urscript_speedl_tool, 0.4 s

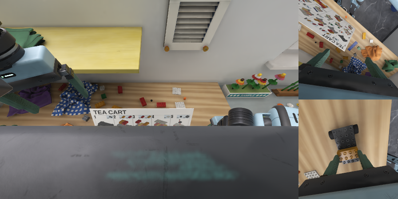R 329 554 135, -1 100 0, 1 0 -100, 57. L -233 218 140, 1 100 0, -92 1 -40, 110. Base. Head 0 57. Camera 621, 0 84 54, 100 0 0

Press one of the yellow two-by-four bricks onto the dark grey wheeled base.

speedl(in_tool([0.001, -0.002, 0.025, 0.00, 0.00, 0.00]), a=5) # right
rq_move(160) # right
speedl(in_tool([0.000, 0.000, 0.000, 0.00, 0.00, 0.00]), a=5) # left
rq_move(0) # left
set_base([0.000, 0.000, 0.000])
set_head([0.00, 0.00])
